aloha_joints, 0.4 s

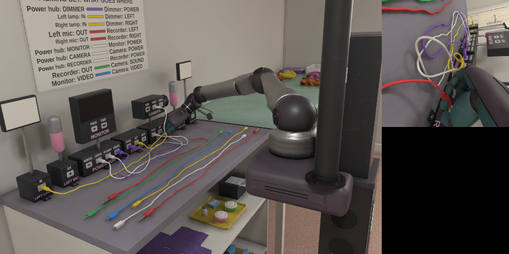R joints 55 83 62 46 -11 62 -140, 702 -250 35, 62 2 -78, -3 100 0, 3, tips 18 34 106, 18 58 108, 6 45 63, -10 43 56, -22 42 51. Torso joints 623. Base. Camera -188 905 519, 53 -80 -30, -84 -54 -5
[0.961, 1.453, 1.075, 0.807, -0.191, 1.087, -2.448, 0.03, 0.018, 0.034, 0.106, 0.018, 0.058, 0.108, 0.006, 0.045, 0.063, -0.010, 0.043, 0.056, -0.022, 0.042, 0.051, 0.623, 0.000, 0.000, 0.000]

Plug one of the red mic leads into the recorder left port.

[0.919, 1.470, 1.075, 0.733, -0.191, 1.122, -2.452, 0.00, 0.018, 0.039, 0.103, 0.019, 0.052, 0.104, 0.006, 0.044, 0.063, -0.010, 0.042, 0.056, -0.021, 0.042, 0.051, 0.623, 0.000, 0.000, 0.000]
